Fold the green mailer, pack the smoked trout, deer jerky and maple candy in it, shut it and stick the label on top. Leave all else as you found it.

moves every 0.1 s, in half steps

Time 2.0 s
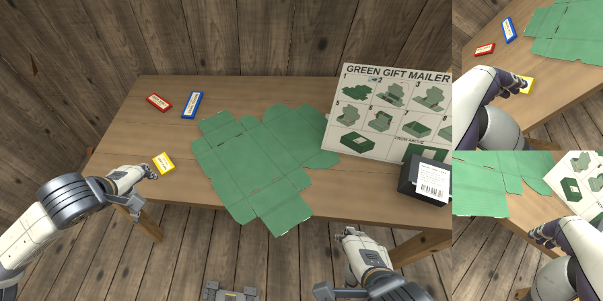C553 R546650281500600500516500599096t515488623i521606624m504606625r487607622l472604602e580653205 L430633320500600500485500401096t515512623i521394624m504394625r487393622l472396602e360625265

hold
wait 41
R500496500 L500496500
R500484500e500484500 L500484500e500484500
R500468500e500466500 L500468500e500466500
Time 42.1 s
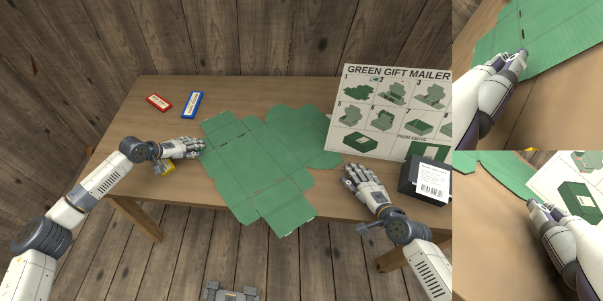C553 R585696343492591540492460591029t556604574i527644597m505653602r482645597l460623585e588640223 L437685379508600506423509437029t555396574i527357597m505347602r482355598l460377585e365643297

hold
R500500500500498500500
hold
R500502500
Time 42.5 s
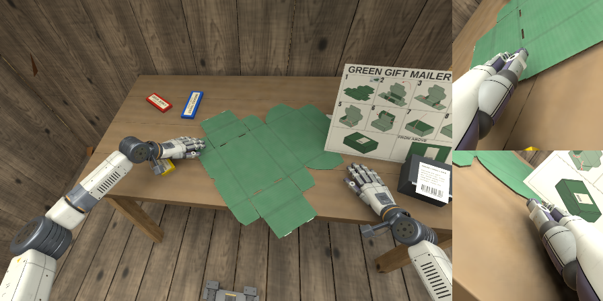C553 R586696342491591540491459591029t556604574i527644597m505653602r482645597l460623585e588641223 L436685379508600506423509436029t555396574i527357597m505347602r482355598l460377585e365643297

hold
hold
hold
hold
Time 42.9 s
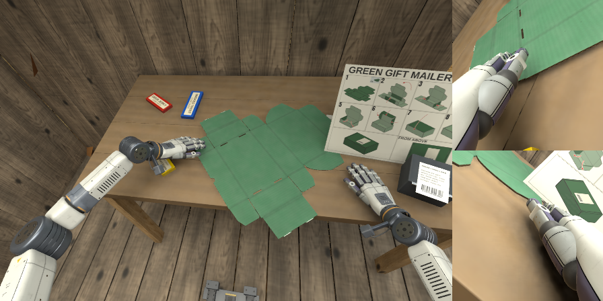C553 R586696342491591540491459591029t556604574i527644597m505653602r482645597l460623585e588641223 L437685379508600506423509436029t555396574i527357597m505347602r482355598l460377585e365643297

hold
hold
hold
hold
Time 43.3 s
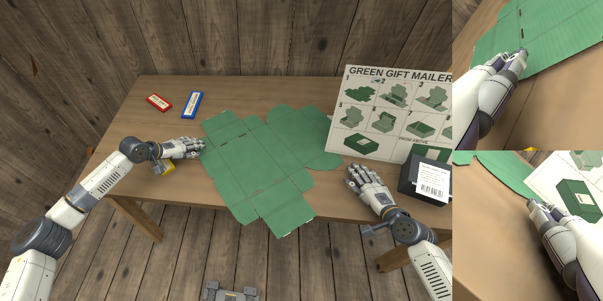C553 R586696342491591540491459591029t556604574i527644597m505653602r482645597l460623585e588641223 L437685379508600506423509437029t555396574i527357597m505347602r482355598l460377585e365643297

hold
hold
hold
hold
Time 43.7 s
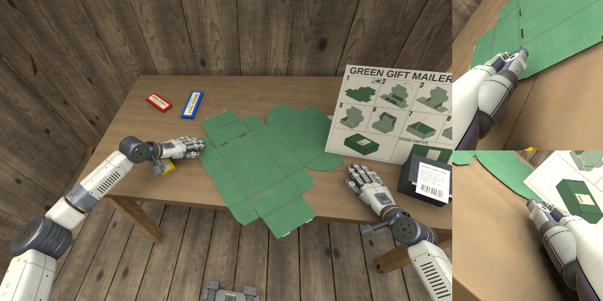C553 R586696342491591540491459591029t556604574i527644597m505653602r482645597l460623585e588641223 L437685379508600506423509437029t555396574i527357597m505347602r482355598l460377585e365643297

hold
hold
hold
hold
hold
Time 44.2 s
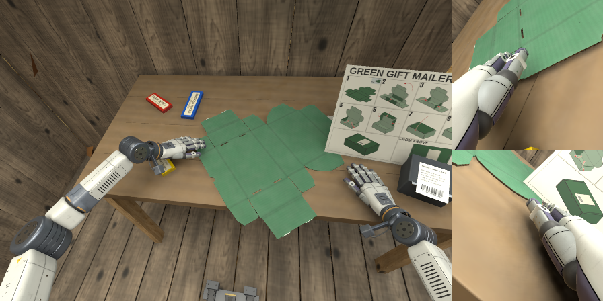C553 R586696342491591540491459591029t556604574i527644597m505653602r482645597l460623585e588641223 L437685379508600506423509437029t555396574i527357597m505347602r482355598l460377585e365643297

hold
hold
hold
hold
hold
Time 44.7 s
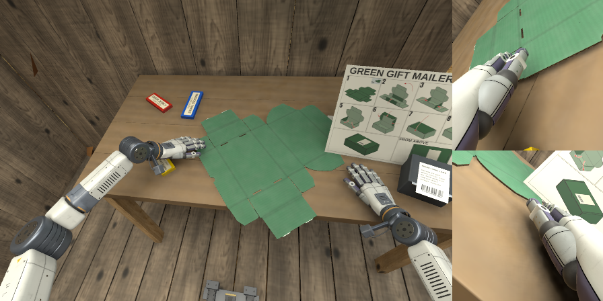C553 R586696342491591540491459591029t556604574i527644597m505653602r482645597l460623585e588641223 L437685379508600506423509437029t555396574i527357597m505347602r482355598l460377585e365643297

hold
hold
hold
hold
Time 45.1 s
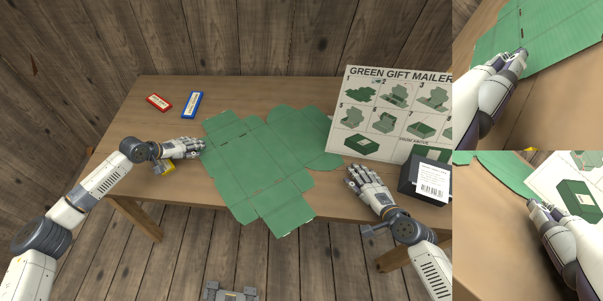C553 R586696342491591540491459591029t556604574i527644597m505653602r482645597l460623585e588641223 L437685379508600506423509437029t555396574i527357597m505347602r482355598l460377585e365643297

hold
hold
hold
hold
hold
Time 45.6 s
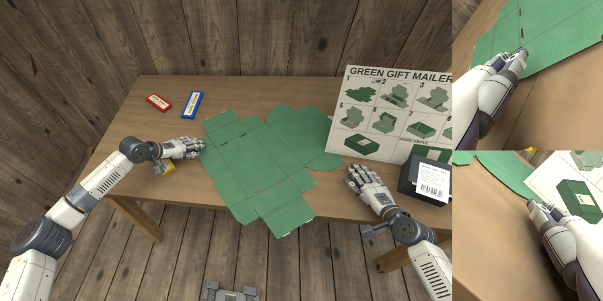C553 R586696342491591540491459591029t556604574i527644597m505653602r482645597l460623585e588641223 L437685379508600506423509437029t555396574i527357597m505347602r482355598l460377585e365643297

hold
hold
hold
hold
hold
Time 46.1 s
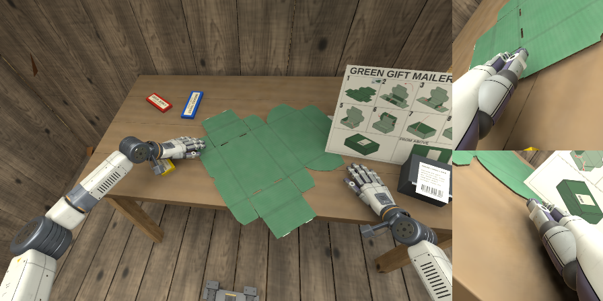C553 R586696342491591540491459591029t556604574i527644597m505653602r482645597l460623585e588641223 L437685379508600506423509437029t555396574i527357597m505347602r482355598l460377585e365643297

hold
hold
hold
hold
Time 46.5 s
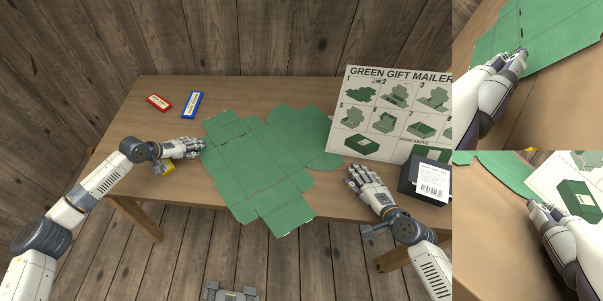C553 R586696342491591540491459591029t556604574i527644597m505653602r482645597l460623585e588641223 L437685379508600506423509437029t555396574i527357597m505347602r482355598l460377585e365643297

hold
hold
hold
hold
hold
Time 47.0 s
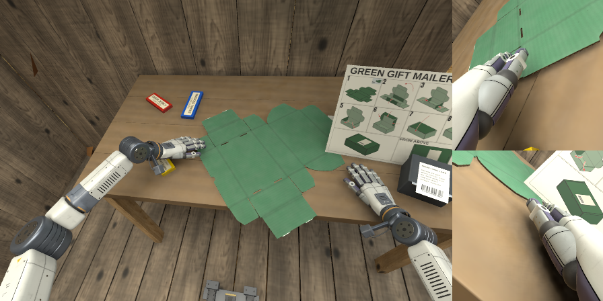C553 R586696342491591540491459591029t556604574i527644597m505653602r482645597l460623585e588641223 L437685379508600506423509437029t555396574i527357597m505347602r482355598l460377585e365643297

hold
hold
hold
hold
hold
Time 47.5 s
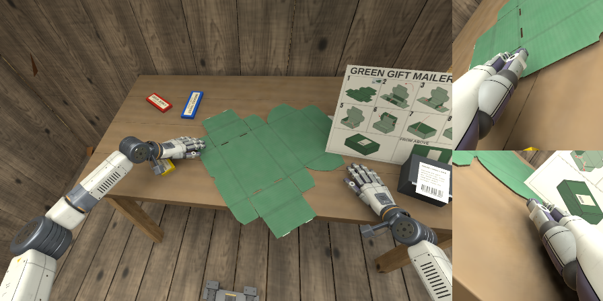C553 R586696342491591540491459591029t556604574i527644597m505653602r482645597l460623585e588641223 L437685379508600506423509437029t555396574i527357597m505347602r482355598l460377585e365643297

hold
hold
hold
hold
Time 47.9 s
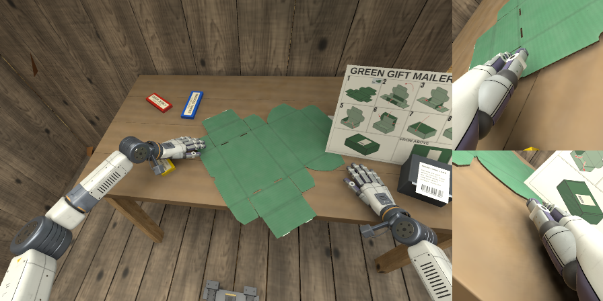C553 R586696342491591540491459591029t556604574i527644597m505653602r482645597l460623585e588641223 L437685379508600506423509437029t555396574i527357597m505347602r482355598l460377585e365643297

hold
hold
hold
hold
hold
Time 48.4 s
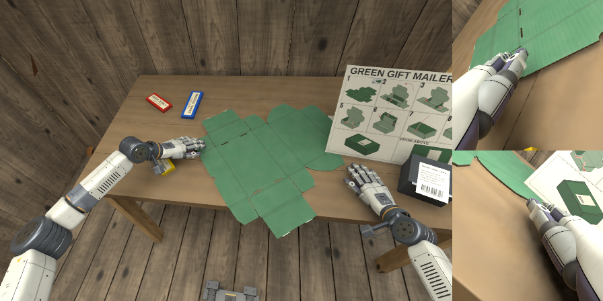C553 R586696342491591540491459591029t556604574i527644597m505653602r482645597l460623585e588641223 L437685379508600506423509437029t555396574i527357597m505347602r482355598l460377585e365643297

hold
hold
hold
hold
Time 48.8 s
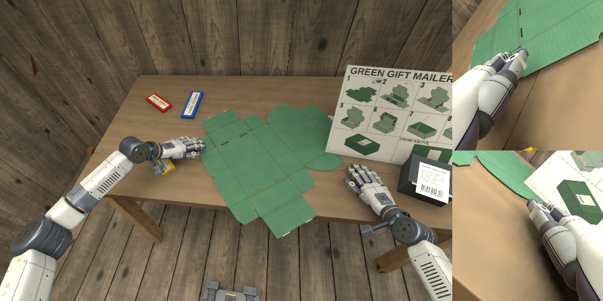C553 R586696342491591540491459591029t556604574i527644597m505653602r482645597l460623585e588641223 L437685379508600506423509437029t555396574i527357597m505347602r482355598l460377585e365643297

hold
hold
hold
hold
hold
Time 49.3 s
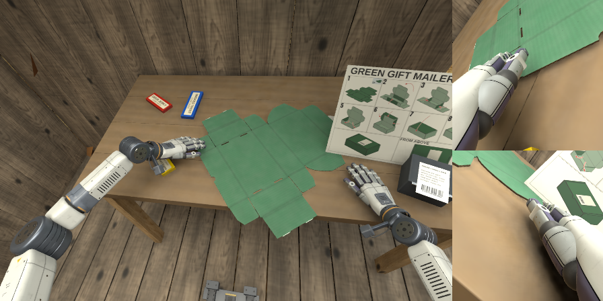C553 R586696342491591540491459591029t556604574i527644597m505653602r482645597l460623585e588641223 L437685379508600506423509437029t555396574i527357597m505347602r482355598l460377585e365643297

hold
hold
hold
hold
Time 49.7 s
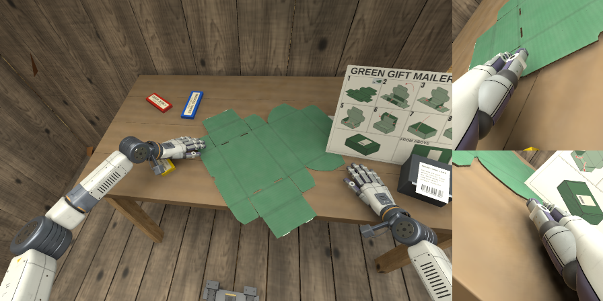C553 R586696342491591540491459591029t556604574i527644597m505653602r482645597l460623585e588641223 L437685379508600506423509437029t555396574i527357597m505347602r482355598l460377585e365643297

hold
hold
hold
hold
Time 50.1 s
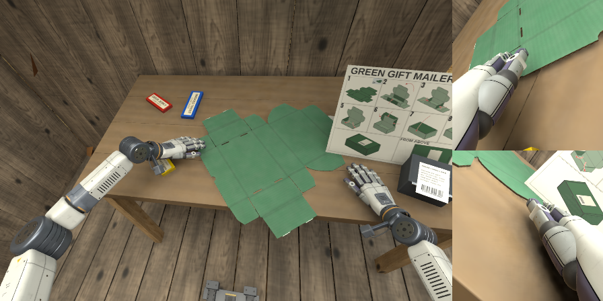C553 R586696342491591540491459591029t556604574i527644597m505653602r482645597l460623585e588641223 L437685379508600506423509437029t555396574i527357597m505347602r482355598l460377585e365643297

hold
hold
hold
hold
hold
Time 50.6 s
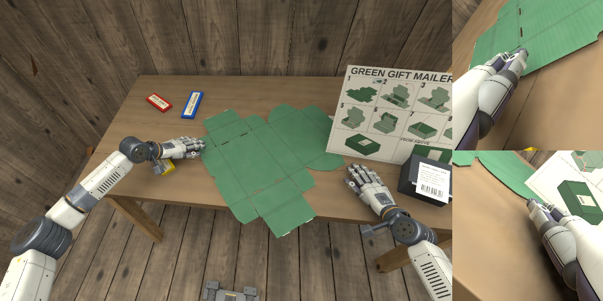C553 R586696342491591540491459591029t556604574i527644597m505653602r482645597l460623585e588641223 L437685379508600506423509437029t555396574i527357597m505347602r482355598l460377585e365643297

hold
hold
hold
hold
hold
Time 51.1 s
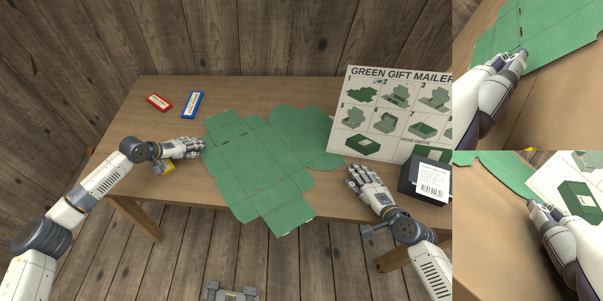C553 R586696342491591540491459591029t556604574i527644597m505653602r482645597l460623585e588641223 L437685379508600506423509437029t555396574i527357597m505347602r482355598l460377585e365643297

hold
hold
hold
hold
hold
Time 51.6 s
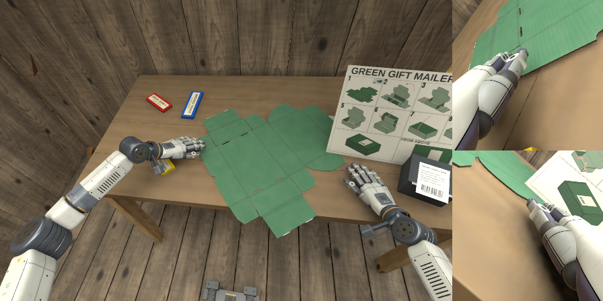C553 R586696342491591540491459591029t556604574i527644597m505653602r482645597l460623585e588641223 L437685379508600506423509437029t555396574i527357597m505347602r482355598l460377585e365643297

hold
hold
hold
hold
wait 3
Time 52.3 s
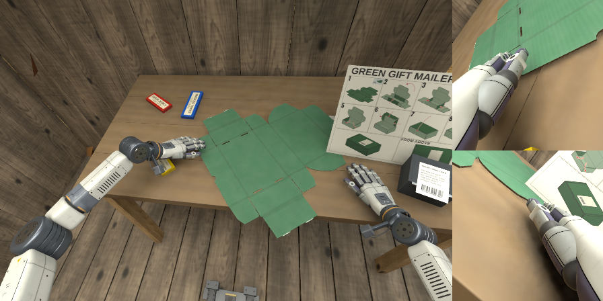C553 R586696342491591540491459591029t556604574i527644597m505653602r482645597l460623585e588641223 L437685379508600506423509437029t555396574i527357597m505347602r482355598l460377585e365643297

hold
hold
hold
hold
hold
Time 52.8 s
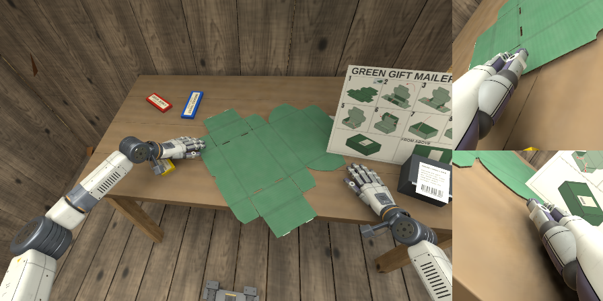C553 R586696342491591540491459591029t556604574i527644597m505653602r482645597l460623585e588641223 L437685379508600506423509437029t555396574i527357597m505347602r482355598l460377585e365643297

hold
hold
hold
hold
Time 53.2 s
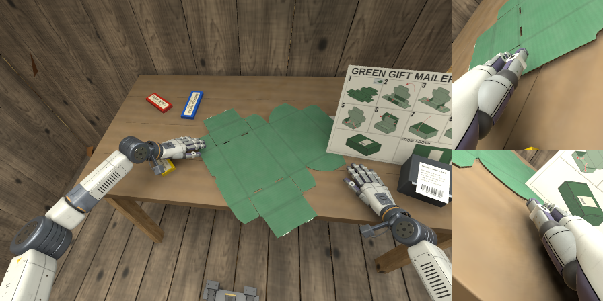C553 R586696342491591540491459591029t556604574i527644597m505653602r482645597l460623585e588641223 L437685379508600506423509437029t555396574i527357597m505347602r482355598l460377585e365643297

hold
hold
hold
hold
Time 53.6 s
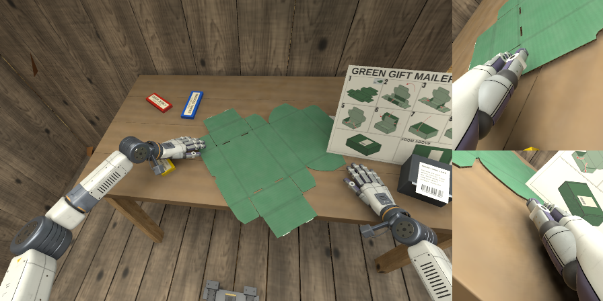C553 R586696342491591540491459591029t556604574i527644597m505653602r482645597l460623585e588641223 L437685379508600506423509437029t555396574i527357597m505347602r482355598l460377585e365643297

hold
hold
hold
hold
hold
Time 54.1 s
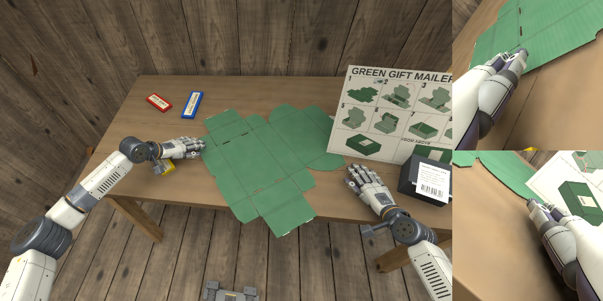C553 R586696342491591540491459591029t556604574i527644597m505653602r482645597l460623585e588641223 L437685379508600506423509437029t555396574i527357597m505347602r482355598l460377585e365643297

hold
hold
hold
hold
